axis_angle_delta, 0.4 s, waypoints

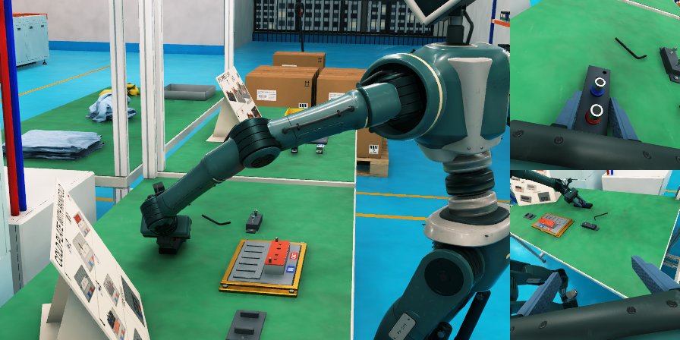R 365 -287 270, 29 77 -57, 94 -35 0, 110. L 556 374 21, 45 -69 -57, -84 -54 0, 42. Base. Camera -585 1526 626, 59 -76 -26, -79 -61 2

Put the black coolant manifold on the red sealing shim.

right position: 0.0 0.0 0.0
left position: -0.4 1.8 5.5; rotation: 0.01 0.01 1.00 18.1; gripper: 3.2
base: 0.0 0.0 0.0
